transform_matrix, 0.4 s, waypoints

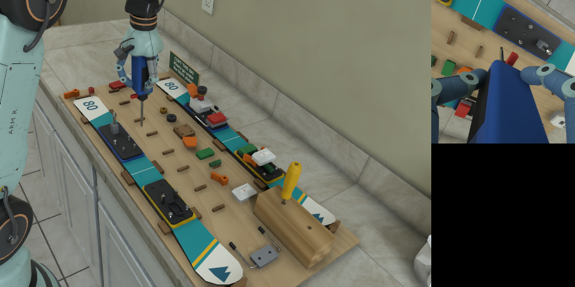R 393 235 242, 1 2 -100, 1 100 2, 40, tips 0 -25 144, 25 15 146, -26 15 145. Base. Camera -21 -519 750, 53 58 -62, 80 -59 13
matrix: -1.000 0.014 0.009 0.393 0.015 1.000 0.019 0.235 -0.009 0.019 -1.000 0.242; gripper: 0.040; thumb: 0.000 -0.025 0.144; index: 0.025 0.015 0.146; middle: -0.026 0.015 0.145
base: 0.000 0.000 0.000

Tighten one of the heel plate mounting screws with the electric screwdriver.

matrix: -1.000 0.015 -0.003 0.377 0.015 0.999 0.034 0.278 0.004 0.034 -0.999 0.196; gripper: 0.025; thumb: 0.000 0.011 0.121; index: -0.024 -0.011 0.101; middle: 0.023 -0.010 0.101
